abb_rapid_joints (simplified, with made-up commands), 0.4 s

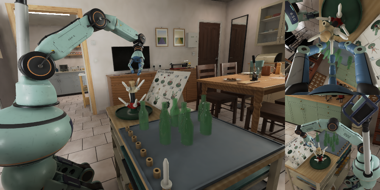R joints -8 38 62 -15 96 38, 508 11 279, -37 -30 -88, 85 -50 -19, 39, tips 0 -27 147, 24 14 147, -24 14 147. Torso joints 232. Base. Camera -53 -765 344, 59 77 -23, 78 -62 -6
MoveAbsJ [-8.1,38.1,61.7,-15.3,95.6,38.2], v10, fine, tool0;
g_MoveTo 39.1;
Set_thumb [0.0,-27.1,146.6];
Set_index [24.0,13.8,147.0];
Set_middle [-24.2,13.8,146.8];
Set_torso [231.5];
Set_base [0.0,0.0,0.0];

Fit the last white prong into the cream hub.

MoveAbsJ [2.7,25.0,83.9,-8.6,81.8,22.2], v300, fine, tool0;
Set_thumb [0.0,-27.1,146.2];
Set_index [23.9,13.7,147.1];
Set_middle [-24.2,13.7,146.8];
Set_base [0.0,-0.1,0.0];
